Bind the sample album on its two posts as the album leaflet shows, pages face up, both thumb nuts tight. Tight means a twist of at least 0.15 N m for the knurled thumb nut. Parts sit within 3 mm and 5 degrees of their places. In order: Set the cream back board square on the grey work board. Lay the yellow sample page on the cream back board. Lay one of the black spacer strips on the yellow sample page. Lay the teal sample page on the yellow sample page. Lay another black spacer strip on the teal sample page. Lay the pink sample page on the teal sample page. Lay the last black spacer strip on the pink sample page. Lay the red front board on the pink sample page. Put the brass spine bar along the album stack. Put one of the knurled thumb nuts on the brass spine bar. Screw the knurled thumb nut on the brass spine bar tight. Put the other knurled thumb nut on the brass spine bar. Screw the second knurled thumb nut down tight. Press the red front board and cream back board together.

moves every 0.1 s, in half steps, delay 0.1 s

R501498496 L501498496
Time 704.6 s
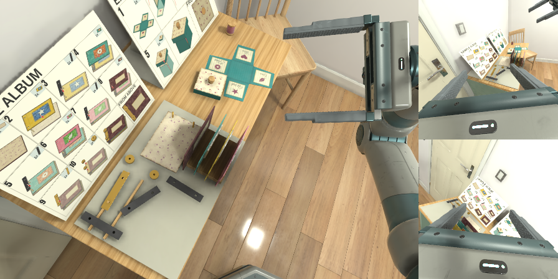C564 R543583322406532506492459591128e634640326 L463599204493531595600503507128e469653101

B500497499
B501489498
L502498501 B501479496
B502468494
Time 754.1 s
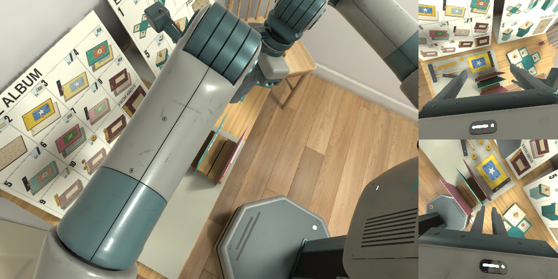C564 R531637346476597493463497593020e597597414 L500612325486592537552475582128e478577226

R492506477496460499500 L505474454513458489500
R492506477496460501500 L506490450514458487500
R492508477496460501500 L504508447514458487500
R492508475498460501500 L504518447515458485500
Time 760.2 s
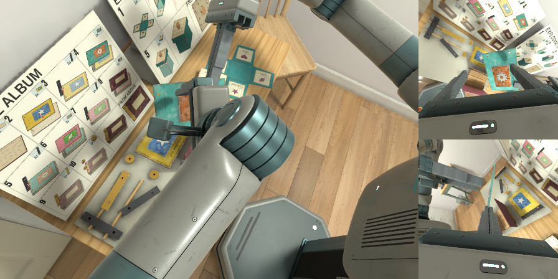C564 R515617337482563425469569565001e599609414 L503618313476585546487450586128e477583211

R489546503471518477500 L514538562
R491542502473516478500 L511526543
R492532500476514481500 L504512522
R494522498483510485500
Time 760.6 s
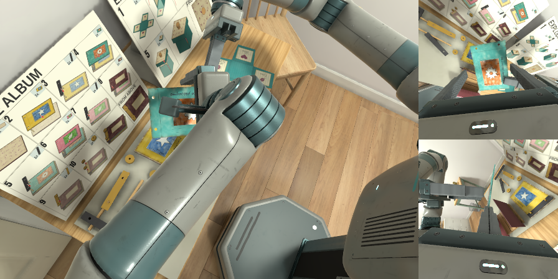C564 R513625338481552416486583554001e603618413 L505625324476585546487450586128e477588223

R496510499490506491500
hold
hold
hold
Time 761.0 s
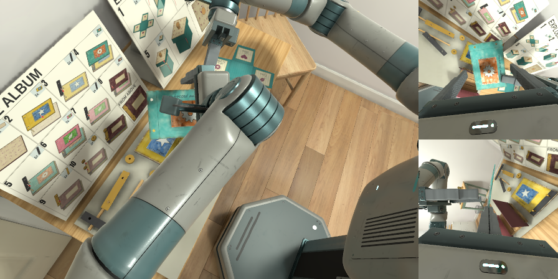C564 R512627338481547414493587549001e604622413 L505625325476585546488450586128e477588225

R503498497
hold
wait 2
L499508504
L497518510e500512506
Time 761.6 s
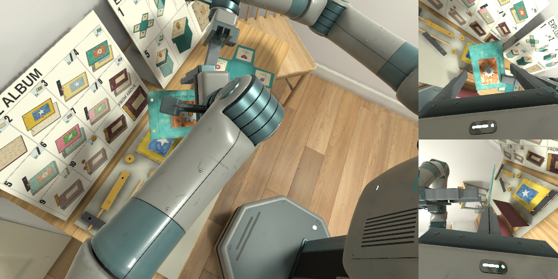C564 R512627338481548414493587550001e604622413 L504625325476585546488450586128e477588225

L494528515e500514506
L493532519e501520511
L494530515
L495522511
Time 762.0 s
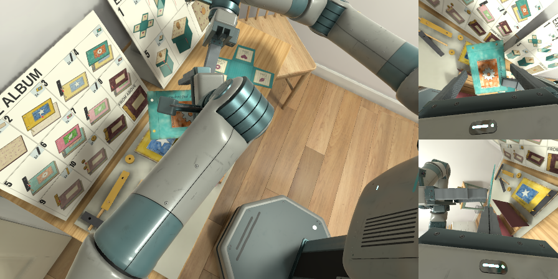C564 R512627338481548414493587550001e604622413 L503631328476585546487450586128e477590226

hold
hold
hold
L502498499500500500479
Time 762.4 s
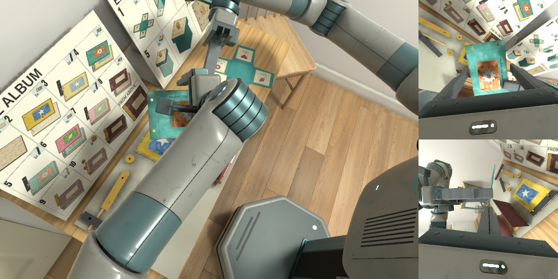C564 R512627338481548414493587550001e604622413 L502633329476585546487450586128e477593227

hold
hold
L501498498
R501498498500500500519
hold
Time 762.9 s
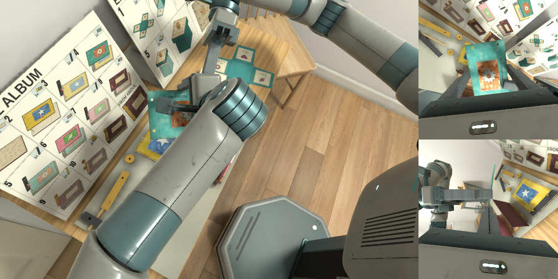C564 R512627338481548414493587549001e604622413 L502633329476585546487450586109e477593227

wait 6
R501498496
hold
hold
R501498496
hold
hold
R505490512e501486504
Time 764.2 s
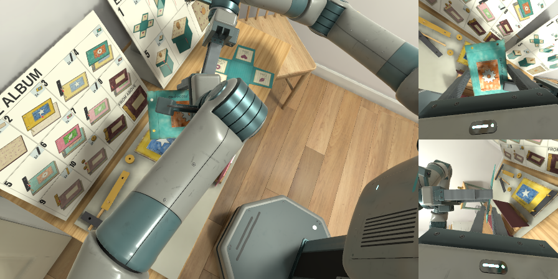C564 R512627338481547414493587549020e604622413 L502633329476585546487450586109e477593227

R508482525e505486505
R510476538e508480508
R511476541e507486506 L502498499499502502500
R508482529 L501490496497508503500
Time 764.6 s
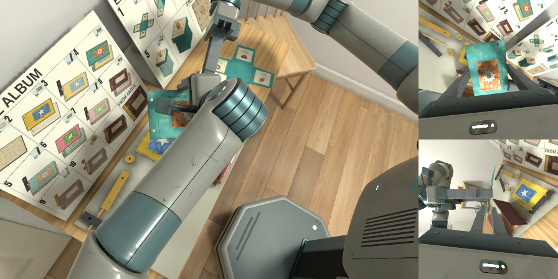C564 R513625342481547414493587549020e605620414 L502633329476585546487450586109e477593227

R505490512 L497480495495514505500
L494464490492524508500
L491454487487532511500
R504498493506502500500 L490442485486536513500
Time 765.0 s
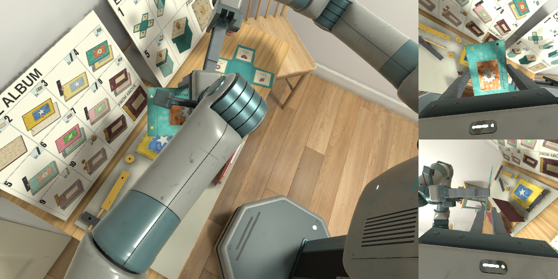C564 R514623346481547414493587549020e606619415 L502630328477586545496453588109e477590226

R510498488513504499500 L488436484484538512500
R516496482523508500500 L488434484486538513500
R520496472529510500500 L486434482487540511500
R524494467534512499500 L486436482487540511500
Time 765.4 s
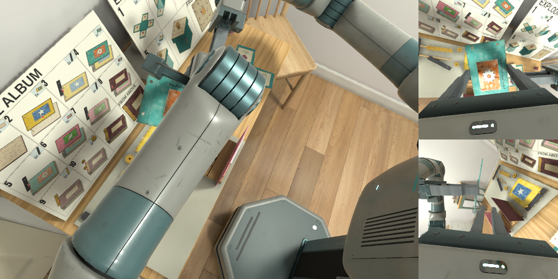C564 R515623344479553418494583555020e607616416 L500620326480589542520462590109e477582224

R527494464535512500500 L486436484487540511500
R528492466535514500500 L487444486487538511500
R528492466535514500500 L487454488487540511500
R528492466535512500500 L483478493487540509500
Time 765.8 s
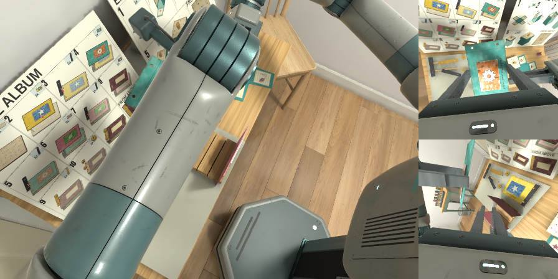C564 R520622339474569433499569572020e609607418 L497609323484591538545472585109e478575223

R529492464536512498500 L478502498489540509500
R529490464535512500500 L472530503489540509500
R528492466535512500500 L474548505489540509500
R530490467534512499500 L477556506489540509500
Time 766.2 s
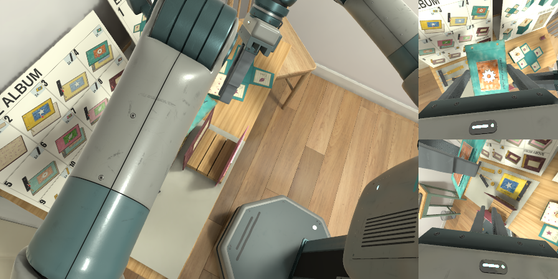C564 R524621333469582452506552585020e605596417 L493608323489593535566481573109e478575224

R530490467534512497500 L483560508490540507500
R530488467534512497500 L490562507492542508500
R530488467535512500500 L496564505492542508500
R530488469535512500500 L501564504492542508500
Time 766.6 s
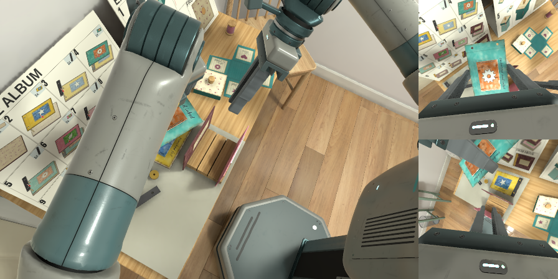C564 R530620327467590473513533594020e596584413 L489619325493595530583489554109e477581225

R527488470535512500500 L501564504492542506500e499534512
R523490477530510498500 L500564506492542506500e499530510
R517492484521508500500 L500564506493542504500
R510496493513506499500 L500564506493542504500
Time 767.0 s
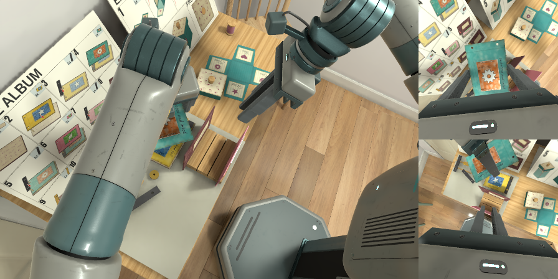C564 R534618322466594495520512597020e584570403 L489631326496596527595495530109e477587227

L502564507493542504500
L502566507495542505500
L500566506495542505500
L500564506495542503500
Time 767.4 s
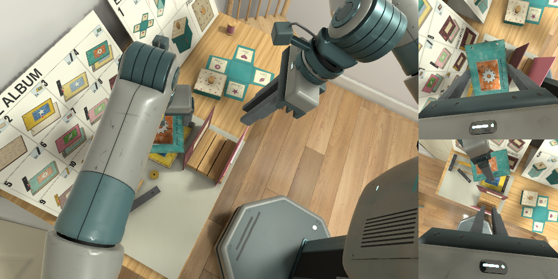C564 R535618321466594502523507597020e581567400 L489643327501597523600498504109e477593229

L501562504495542503500
L501564504495542503500
L501564504497542503500
L501562502498536501500
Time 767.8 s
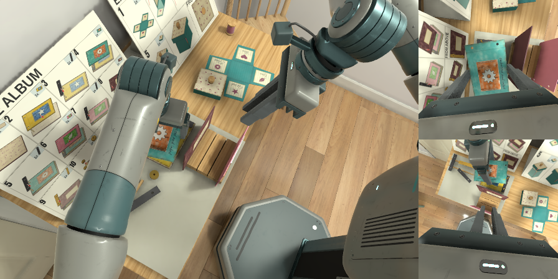C564 R535618321466594502523507597020e581567400 L489655328505598519597500478109e478600232

L502556501498528501500
L502544499
L502530499
L502516499
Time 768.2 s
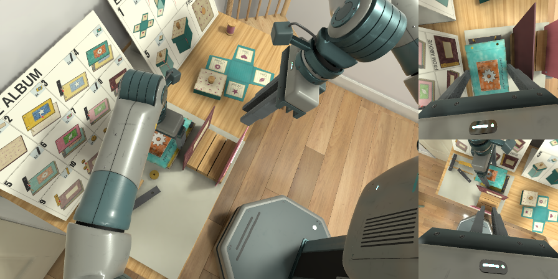C564 R535618321466594502523507597020e581567400 L489666329507598516592500460109e479605234

hold
hold
hold
L502498499500502500500
hold
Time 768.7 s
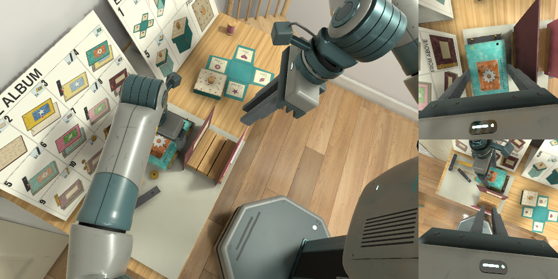C564 R535618321466594502523507597020e581567400 L489668329507598516592500460109e479607233

hold
hold
L505500512
L510502524500502500500
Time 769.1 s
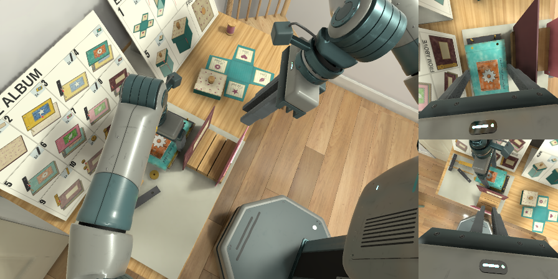C564 R535618321466594502523507597020e581567400 L489668329507598516591500459109e479607233

L514504531
L512504530499504502500
L511506522
L506508510
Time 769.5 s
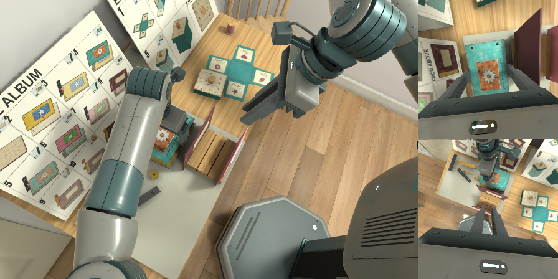C564 R535618321466594502523507597020e581567400 L491669334507599515590500457109e480607239

L504508501502500501500
L501508498
L501510498
L502510499
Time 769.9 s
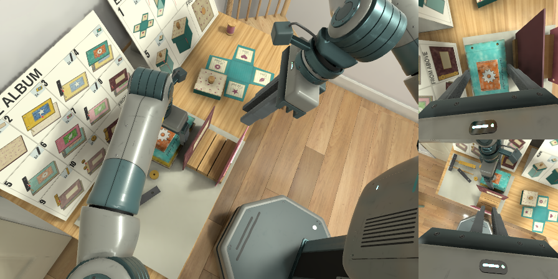C564 R535618321466594502523507597020e581567400 L491671335507599516590500457109e480608240

L502510499
L502508499
hold
hold
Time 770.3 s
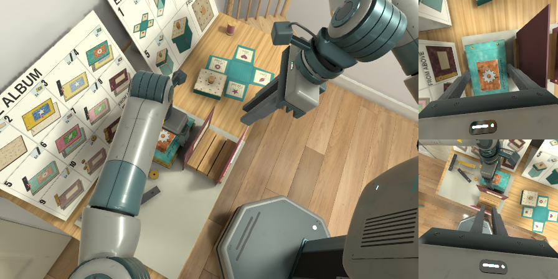C564 R535618321466594502523507597020e581567400 L491673335507598516590500457109e480609239

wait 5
L501502498
L501506498
L501512498
L502516501
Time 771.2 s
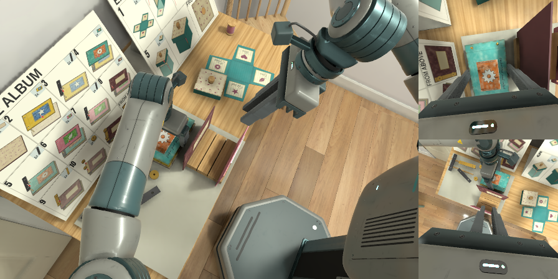C564 R535618321466594502523507597020e581567400 L491674335507598516590500457109e480610239

L502516499
L502512499
hold
L502502499500500500511
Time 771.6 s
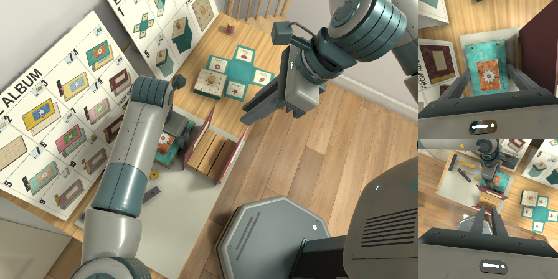C564 R535618321466594502523507597020e581567400 L491677335507598516590500457109e481611239

hold
hold
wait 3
L501484498
L501472498
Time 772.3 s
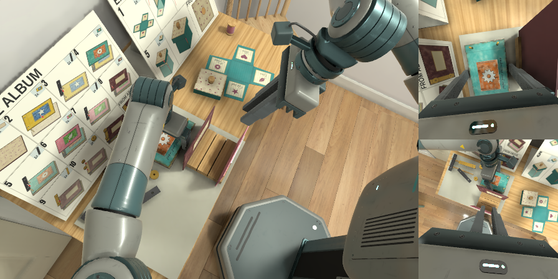C564 R535618321466594502523507597020e581567400 L491677335507598516590500457120e481612239

L496456493500492500500
L492450483499484502500
L484458468499474502500
L477472456499466504460
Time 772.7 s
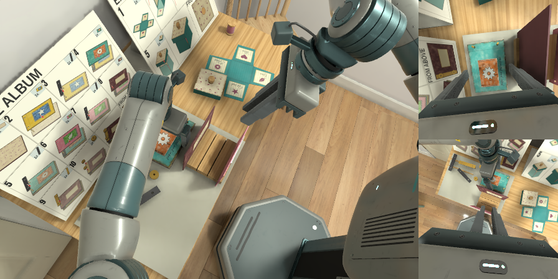C564 R535618321466594501523507597020e581567400 L490671334506599516592501461120e480608238

L470486446499460504460
L469492441499458504460
L467496439499458502460
L467496441499460502460
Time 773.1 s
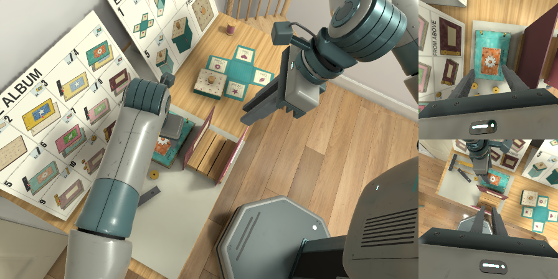C564 R535618321466594501523507597020e581567400 L485668325500599516599503483080e478606230

L467496441501460502484
L467496441501460504500
L467496439501458504500
L469496439503458503500
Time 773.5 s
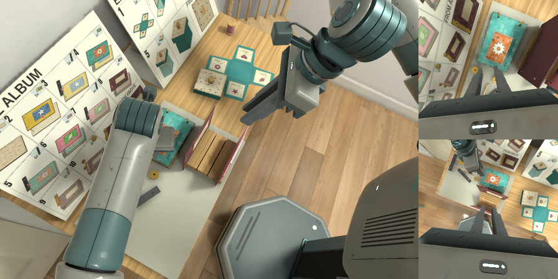C564 R535618321466594501523507597020e581567400 L479667315494598516600504509033e477606219

L469494439503458503500
L467494441503460503500e501498446
L467494441505460504500e502492449
L469496441505460504500e504498443
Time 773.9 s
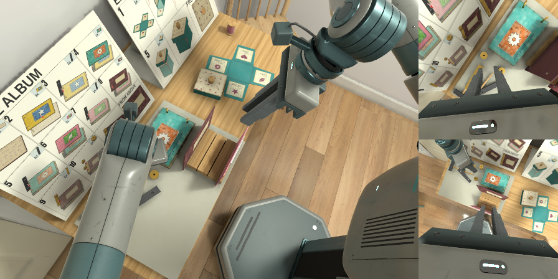C564 R535618321466594501523507597020e581567400 L473667304488598516594506534033e477606208

L469496439505460504500e505498445
L469496439507460504500e508504444
L467496441507458504500
L469496441507458504500
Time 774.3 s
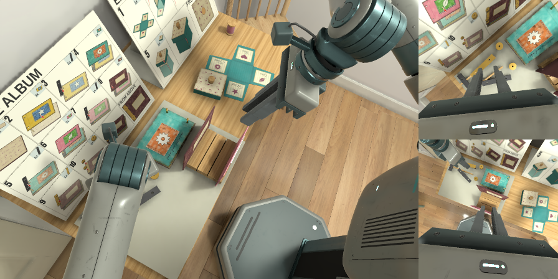C564 R535618321466594501523507597020e581567400 L467666293482597516582506557033e478605198

L469496441507460504500
L469494441509460505500
L469494441509460505500
L468496443512462503500
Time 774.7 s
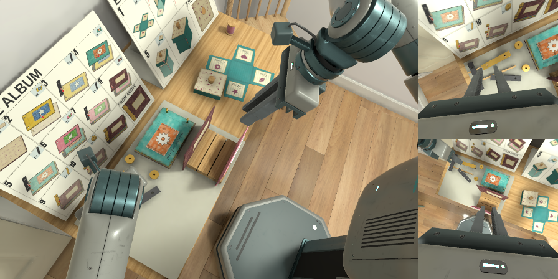C564 R535618321466594502523507597020e581567400 L461666282475596516565504576033e480606187

L474504451510468503500
L478512461508474502500
L488516476
L496516486
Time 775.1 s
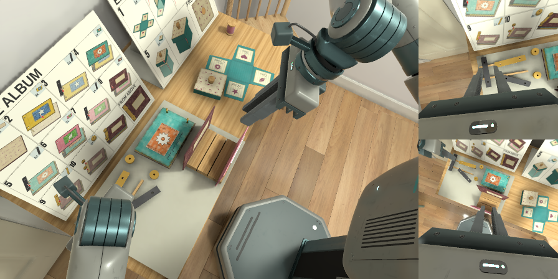C564 R535618321466594502523507597020e581567400 L456666273470594516547500588033e483607178

L500510494
hold
hold
hold
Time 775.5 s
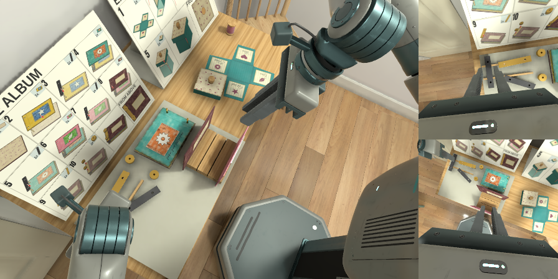C564 R535618321466594502523507597020e581567400 L455669271470594515545500589033e484609176

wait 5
L503496503
hold
L503498503
hold
hold
hold
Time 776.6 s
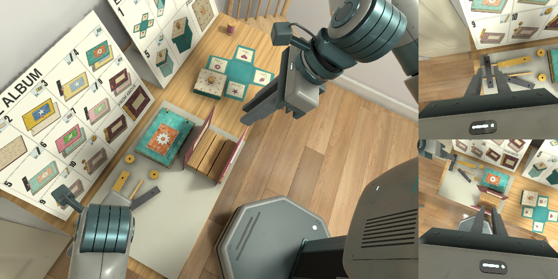C564 R535618321466594502523507597020e581567400 L455669272470594515545500589033e483609177

L502508501
L502518501
L500530500
L500532500499498502500
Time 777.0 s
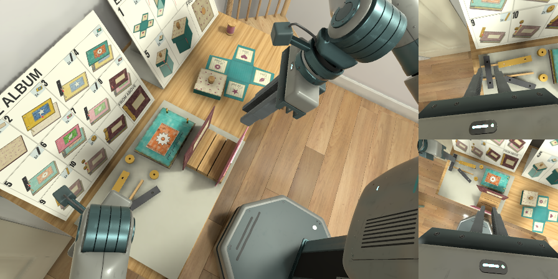C564 R535618321466594502523507597020e581567400 L455671272470594515545500589033e483609177

L502528501
L502518501e499504504
L502508501
hold
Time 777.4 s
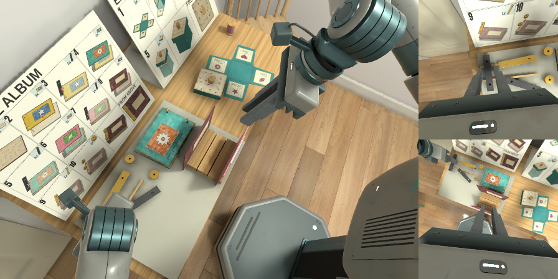C564 R535618321466594502523507597020e581567400 L455676272469594515544500590033e484612177

hold
L502498501500500500482
hold
hold
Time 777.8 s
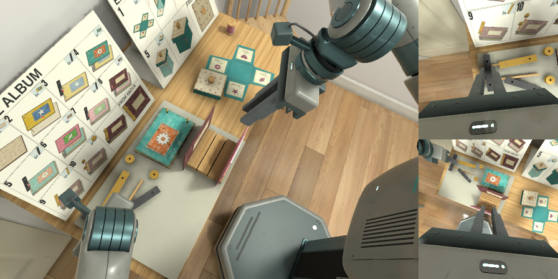C564 R535618321466594502523507597020e581567400 L455677272469594515544500590019e484611177

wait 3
L505488504
L507476510
L519466530
L530466554
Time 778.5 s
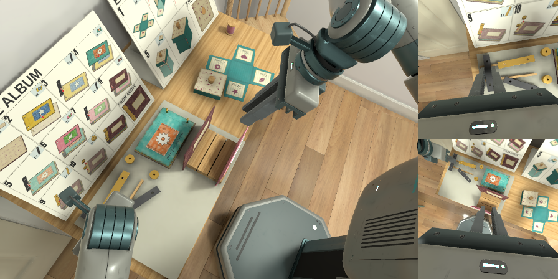C564 R535618321466594502523507597020e581567400 L455674273469594515544500590019e483611178

L546472580
L555478599
L563482609e478502614
L564484614e483500626
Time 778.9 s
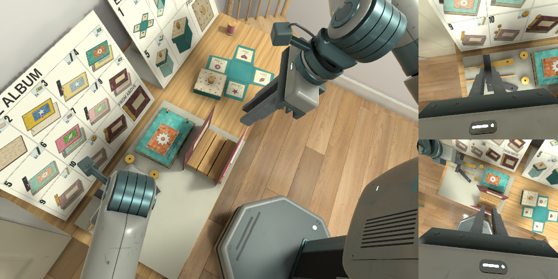C564 R535618321466594502523507597020e581567400 L463670287469594515544500590019e480611190

L564486612e489500626
L564486612e496500626
L564484612
L564484612
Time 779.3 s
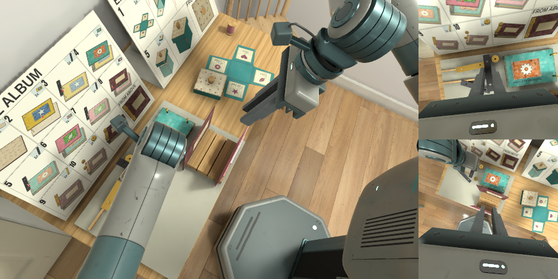C564 R535618321466594502523507597020e581567400 L474668308469594514544501590019e477610212

L564486612
L562486611502498501500
L555492599
L547498584
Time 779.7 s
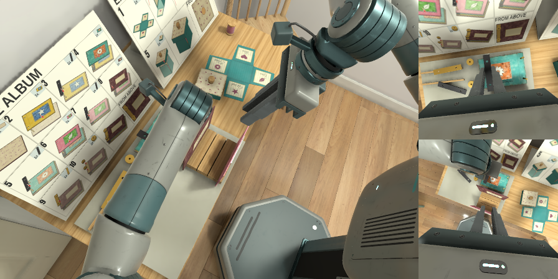C564 R535618321466594502523507597020e581567400 L485665328469594514544501590019e480610235

L534504557
L522506533
hold
L503502503
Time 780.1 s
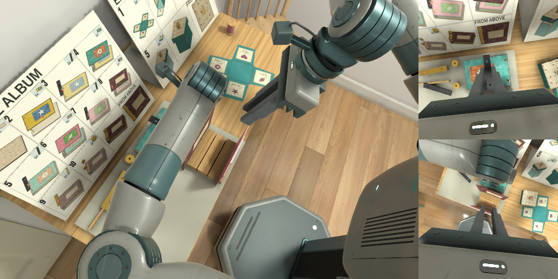C564 R535618322466594502523507597020e581567400 L490666338469594514543500590019e483611248

hold
hold
L502498499
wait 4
L501498496
hold
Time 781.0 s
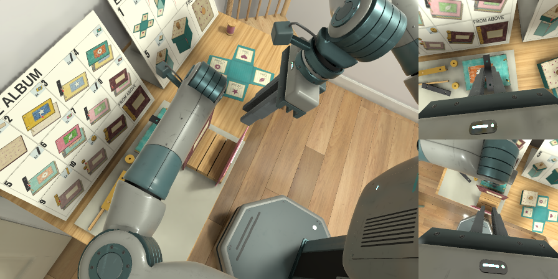C564 R535618321466594501523507597020e581567400 L490667339469594515543500590019e484611249

hold
hold
L504500507
L510500517
L518502532
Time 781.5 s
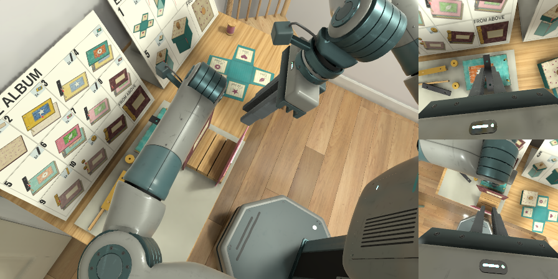C564 R535618321466594502523507597020e581567400 L490667339469594515543500590019e484611249

L520502539500498500500
L523502544
L523500542
L521500537
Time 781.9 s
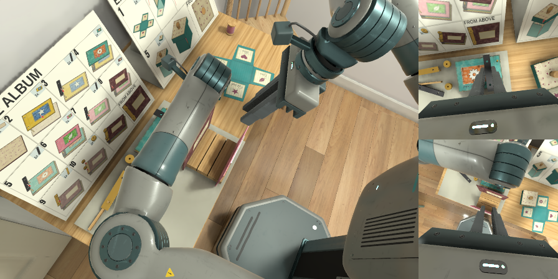C564 R535618321466594502523507597020e581567400 L493667345469594514543500590019e486612256

L517500530
L510504517
L506506508
L502508501
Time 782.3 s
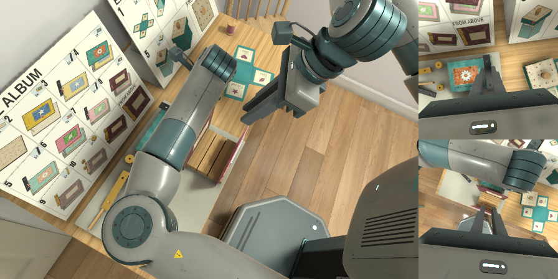C564 R535618322466594502523507597020e581567400 L496668351469594514543500590019e489612262

L501510498
L501510496
L501510496
L501510498
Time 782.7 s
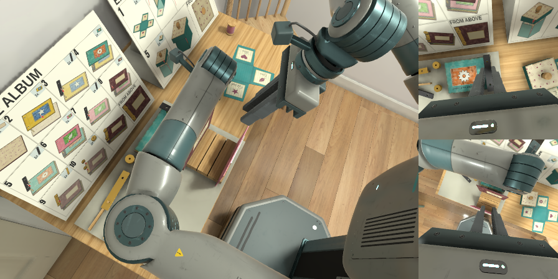C564 R535618321466594501523507597020e581567400 L497670352469594514543500590019e490613262

L501508498
L501504498
hold
hold
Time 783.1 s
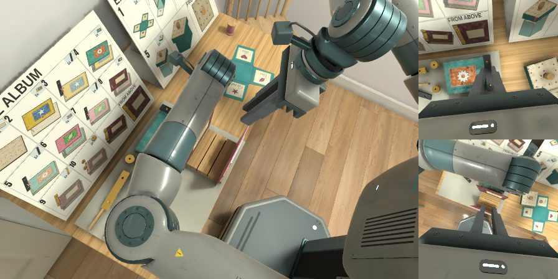C564 R535618322466594501523507597020e581567400 L497672352469594514543500590019e490614262

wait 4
L501506498
L501512498
L501516498
L501516498
